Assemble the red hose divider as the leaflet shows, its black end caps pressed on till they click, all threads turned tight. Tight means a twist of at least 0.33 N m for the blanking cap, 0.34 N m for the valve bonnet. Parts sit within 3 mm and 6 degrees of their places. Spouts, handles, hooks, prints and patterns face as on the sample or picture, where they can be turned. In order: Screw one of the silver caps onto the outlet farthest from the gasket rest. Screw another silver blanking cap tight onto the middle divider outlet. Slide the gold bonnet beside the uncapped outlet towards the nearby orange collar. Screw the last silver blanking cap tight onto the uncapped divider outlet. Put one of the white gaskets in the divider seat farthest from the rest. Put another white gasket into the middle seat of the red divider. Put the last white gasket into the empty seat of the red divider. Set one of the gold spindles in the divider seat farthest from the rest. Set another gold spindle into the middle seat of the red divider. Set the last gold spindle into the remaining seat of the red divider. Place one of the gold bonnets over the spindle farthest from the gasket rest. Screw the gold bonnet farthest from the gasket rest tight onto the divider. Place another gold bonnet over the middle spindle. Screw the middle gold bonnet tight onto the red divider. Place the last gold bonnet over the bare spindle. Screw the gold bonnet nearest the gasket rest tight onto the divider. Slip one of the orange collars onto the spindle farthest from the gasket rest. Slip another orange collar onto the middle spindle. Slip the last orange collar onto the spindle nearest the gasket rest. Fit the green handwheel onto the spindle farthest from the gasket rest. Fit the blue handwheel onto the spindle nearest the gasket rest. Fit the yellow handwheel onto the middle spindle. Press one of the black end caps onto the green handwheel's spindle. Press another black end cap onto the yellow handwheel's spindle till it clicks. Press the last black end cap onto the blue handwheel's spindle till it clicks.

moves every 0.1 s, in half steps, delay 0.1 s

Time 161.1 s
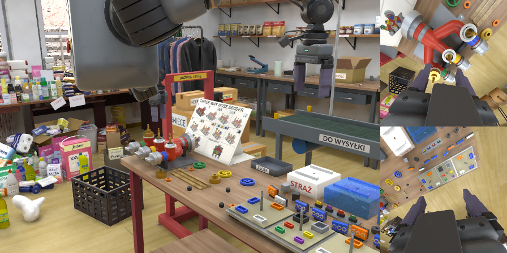C515 R581543492500600500534500406094e558457424 L461601661500600500448501415063e453550587

L585514414499580503500e560552399
L586512416500580500500e545542406
L586512417499578498500e536532415
L585514418500578500500e531524422
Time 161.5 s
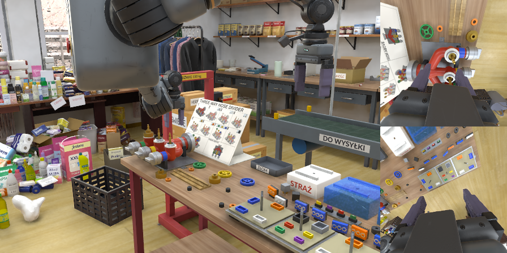C515 R581543492500600500534500406094e558457424 L480604642500600500409500459063e468561565

L585514418500580500500e526518430
L586512417500574500500e518514433
L585512418500566500500e505516437
L582514417497544499500e492518444
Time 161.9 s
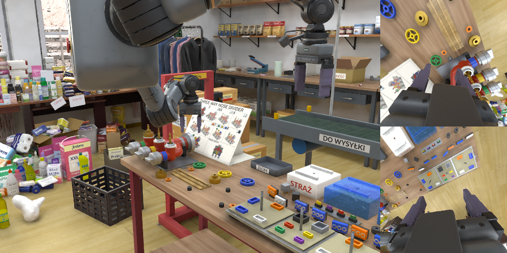C515 R582543492500600500534500406094e558457424 L500607623500600501401500516063e473566549

L582514417497518499500
L584522421
L579536425
L559564442
